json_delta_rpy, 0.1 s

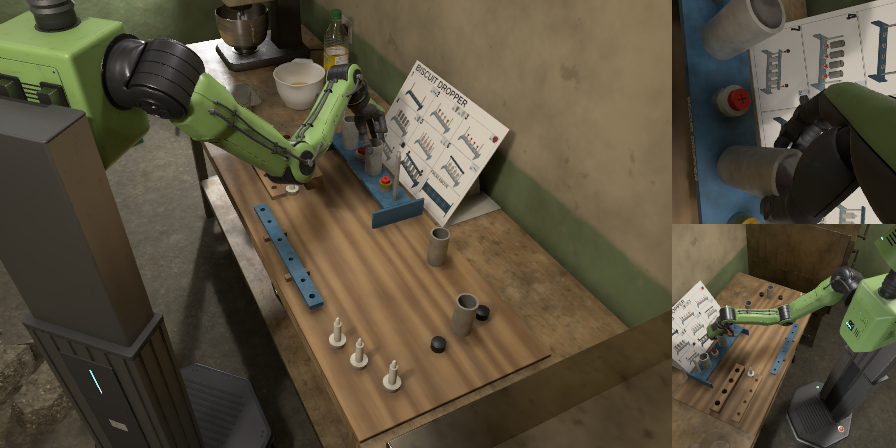R 573 -399 155, -28 -37 -88, 96 -12 -26, 41, tips 15 18 124, 24 76 125, 7 73 125, -10 40 61. Base. Camera -622 -697 969, 71 24 -66, 32 -95 0

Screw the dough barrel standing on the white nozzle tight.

{"arm": {"position": {"x": 0.6, "y": -0.4, "z": 0.0}, "rotation": {"roll": 3.5, "pitch": -1.8, "yaw": -11.7}, "grip": 0.27}}
